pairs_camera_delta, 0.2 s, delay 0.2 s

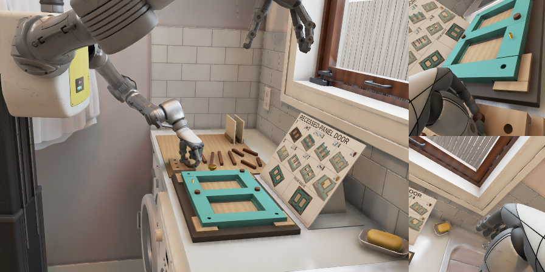R 154 -199 817, -5 96 28, 100 6 -3, 104, tips 9 -10 133, 25 112 135, 7 113 135, -11 113 131. L -57 117 1459, -4 96 28, -83 -19 53, 3, tips 18 -38 122, 19 -66 123, 7 -47 74, -11 -44 66. Base. Camera 560, 5 -96 -28

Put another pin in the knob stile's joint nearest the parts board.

R: position x=+0 y=+0 z=+0 | L: position x=+1 y=-26 z=-9 rotation rx=+0.1 ry=-0.1 rz=+0.1 grip=-3 thumb thumb_x=+0 thumb_y=-5 thumb_z=-2 index index_x=+1 index_y=+5 index_z=-1 middle middle_x=+0 middle_y=+0 middle_z=-4 ring ring_x=+0 ring_y=-1 ring_z=-4 | base forward=+0 left=+0 turn_left=+0.0
